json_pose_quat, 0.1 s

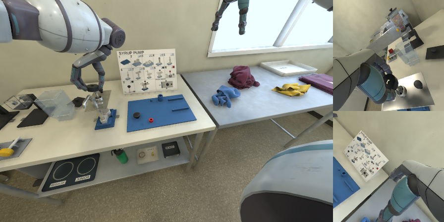R 600 -620 411, 0 0 -100, 100 0 0, 119, tips 21 -14 152, 30 130 154, 6 130 155. L 819 -1 201, -11 18 -98, -8 -98 -17, 43, tips 21 -27 153, 34 -90 154, 9 -91 154. Base. Camera 220 -44 479, 62 -40 -68, -54 -84 0
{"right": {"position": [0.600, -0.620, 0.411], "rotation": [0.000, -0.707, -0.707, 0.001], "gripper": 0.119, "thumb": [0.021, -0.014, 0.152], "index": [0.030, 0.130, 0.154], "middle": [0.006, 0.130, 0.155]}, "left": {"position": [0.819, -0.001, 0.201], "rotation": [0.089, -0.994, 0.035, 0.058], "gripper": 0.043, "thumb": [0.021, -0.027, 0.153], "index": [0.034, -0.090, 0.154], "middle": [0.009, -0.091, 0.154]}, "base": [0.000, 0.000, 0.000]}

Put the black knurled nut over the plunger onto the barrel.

{"right": {"position": [0.601, -0.620, 0.411]}, "left": {"position": [0.819, 0.000, 0.199], "rotation": [0.080, -0.995, 0.035, 0.053], "gripper": 0.028, "thumb": [0.023, -0.044, 0.149], "index": [0.033, -0.081, 0.152], "middle": [0.009, -0.082, 0.151]}}
